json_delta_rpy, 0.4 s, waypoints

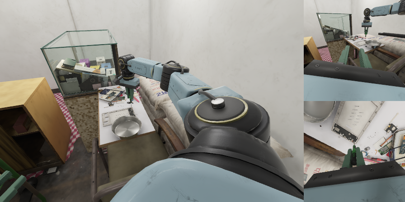R 462 -617 812, 1 0 -100, 100 2 1, 12. L 458 -69 873, 27 -96 0, -93 -26 -26, 30. Camera 60 -79 1235, 36 -74 -57, -90 -44 0

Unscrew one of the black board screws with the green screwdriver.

{"right": {"position": {"x": 0.0, "y": 0.0, "z": -0.1}, "rotation": {"roll": 0.4, "pitch": 0.3, "yaw": -50.0}, "grip": 0.00}, "left": {"position": {"x": -0.3, "y": 0.1, "z": 0.0}, "rotation": {"roll": 0.0, "pitch": -0.1, "yaw": 0.0}}}
